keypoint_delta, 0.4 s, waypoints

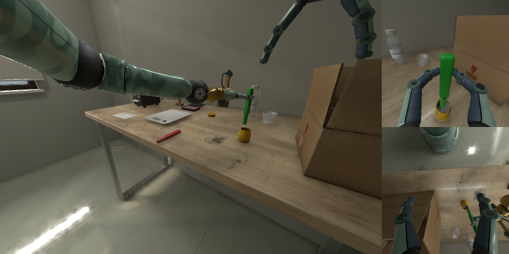R 153 -26 192, 0 100 0, -81 0 59, 83, tips 0 -50 96, 0 49 97. L 178 61 404, 95 11 28, 29 -2 -96, 13, tips 0 13 96, 0 -11 97. Camera 1039, 0 38 93, 100 0 0

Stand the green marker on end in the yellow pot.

R500500500500500500500500500 L506504502496497510504496486t500489495i500518491
